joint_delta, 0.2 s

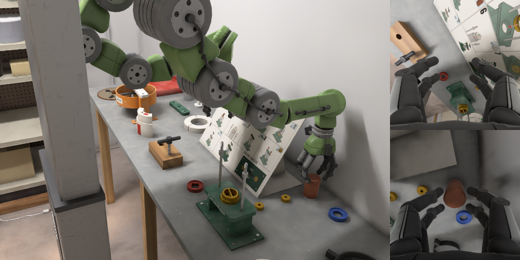R joints -7 31 15 39 148 102 167, 611 -137 82, 0 0 -100, 98 -22 0, 41, tips 19 -28 147, 18 29 147, -18 29 147, -18 -29 147. L joints -5 -35 79 66 125 141 -84, 427 169 215, 0 0 -100, 83 -55 0, 60, tips 19 38 147, 18 -38 147, -18 -37 147, -18 38 147. Torso joints 828. Base. Camera -204 -842 756, 42 78 -46, 89 -46 2

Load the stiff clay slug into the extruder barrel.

R500505488495509481508491t500506500i500495500m500495500r500506500 L500499500501500500500501t500500500i500500500m500500500r500500500 B500500500
